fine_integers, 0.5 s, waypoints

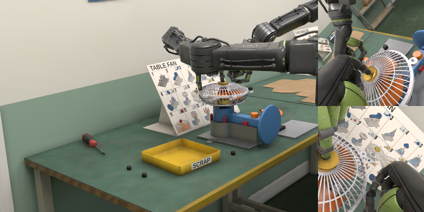R 511 -101 184, 0 0 -100, 100 -2 0, 2, tips 18 34 106, 19 57 107, 7 45 63, -10 43 56, -22 42 51. L 531 49 215, -6 -18 -98, 37 91 -19, 55, tips 15 1 124, 15 -94 125, 6 -44 74, -10 -41 66, -21 -39 59. Base. Camera -454 1348 557, 67 -70 -25, -73 -68 -5
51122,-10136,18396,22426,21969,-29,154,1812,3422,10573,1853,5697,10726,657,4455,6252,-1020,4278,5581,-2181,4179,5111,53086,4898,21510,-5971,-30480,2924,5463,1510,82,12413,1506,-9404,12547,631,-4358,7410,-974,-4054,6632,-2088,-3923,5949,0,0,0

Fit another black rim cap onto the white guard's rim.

51215,-10109,17951,22429,21977,-46,0,1908,4461,10108,2091,4486,10039,658,4458,6243,-1054,4226,5626,-2125,4135,5152,53230,5230,20211,-5958,-30557,2240,3976,1501,98,12409,1624,-7727,12688,632,-4360,7421,-977,-4054,6643,-2090,-3899,5889,1,5,-3
